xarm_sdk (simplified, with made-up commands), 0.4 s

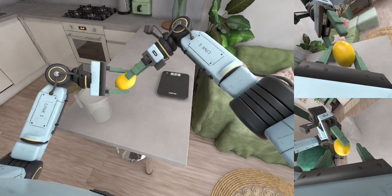R 462 181 243, -43 68 -60, 85 8 -52, 80. L 447 203 217, 45 -85 -26, -68 -14 -72, 61. Camera 98 23 533, 66 19 -72, 28 -96 0
right.set_servo_cartesian([462.0, 181.2, 243.0, -139.2, -37.6, 67.3])
right.set_gripper_position(620)
left.set_servo_cartesian([446.7, 202.6, 216.9, -109.6, -40.1, -139.2])
left.set_gripper_position(470)

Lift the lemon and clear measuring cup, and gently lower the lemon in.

right.set_servo_cartesian([448.3, 196.6, 226.7, -137.4, -36.4, 66.0])
right.set_gripper_position(543)
left.set_servo_cartesian([446.7, 197.0, 216.9, -106.6, -36.7, -139.8])
left.set_gripper_position(434)
